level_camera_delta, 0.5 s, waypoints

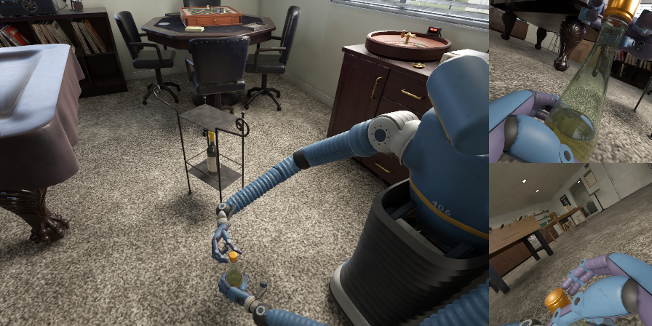R -44 985 671, 58 21 -79, -80 -7 -60, 55, tips 15 6 144, 23 77 142, 6 77 142, -9 31 70. L -33 1162 678, -7 41 91, 99 11 3, 85, tips 15 10 144, 23 -90 142, 6 -90 142, -11 -94 137. Camera 1270, 0 60 80, 100 0 0

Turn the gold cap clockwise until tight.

R505499492500499500499t500501500i500499500m500499500r500501500 L500500500500500500451t501458503i498524496m500513498r500505500
